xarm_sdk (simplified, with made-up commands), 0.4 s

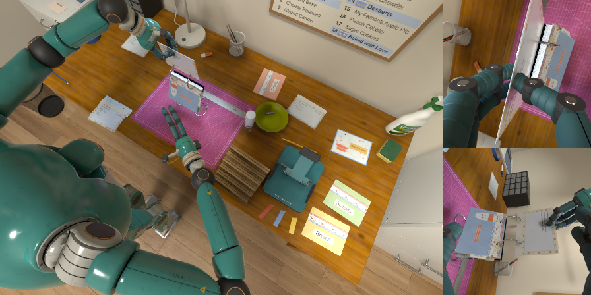R 396 -125 284, 44 89 -14, 17 8 98, 120, tips 0 -69 145, 12 68 146, -12 68 147. L 609 27 337, 41 -26 -87, -91 -22 -36, 0, tips 0 2 143, 12 -4 146, -12 -7 146. Base. Camera 218 -458 948, 28 20 -94, 55 -83 -1
right.set_servo_cartesian([395.9, -125.1, 283.7, 98.4, -6.6, 152.5])
right.set_gripper_position(810)
right.move_thumb(0.0, -69.0, 145.4)
right.move_index(11.5, 68.2, 146.4)
right.move_middle(-11.5, 68.3, 146.5)
left.set_servo_cartesian([608.9, 26.7, 336.9, -157.4, -19.2, -84.3])
left.set_gripper_position(0)
left.move_thumb(0.0, 1.8, 143.0)
left.move_index(11.5, -4.1, 145.9)
left.move_middle(-11.5, -6.6, 145.8)
base.move(0.0, 0.0, 0.0)

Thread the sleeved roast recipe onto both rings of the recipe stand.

right.move_index(11.5, 67.8, 146.2)
right.move_middle(-11.5, 67.8, 147.1)
left.set_servo_cartesian([606.7, 27.5, 337.2, -157.4, -19.6, -84.3])
left.set_gripper_position(1)
left.move_thumb(0.0, -9.0, 137.9)
left.move_index(11.5, 7.7, 140.2)
left.move_middle(-11.5, 4.7, 140.6)
